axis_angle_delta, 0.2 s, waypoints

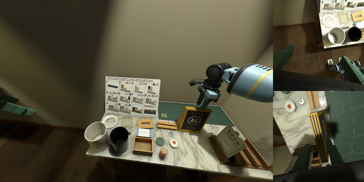R 590 -309 226, -5 0 -100, 100 0 -5, 37. L 343 421 393, 39 -15 -91, -35 -94 1, 110. Base. Camera 165 10 632, 78 9 -62, 12 -99 0

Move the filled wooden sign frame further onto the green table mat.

right position: 0.1 0.0 -0.5; rotation: 0.13 -0.99 0.07 2.7; gripper: 3.9
left position: 0.1 0.0 0.0; rotation: -0.50 -0.31 0.81 0.7
base: 0.0 0.0 0.0
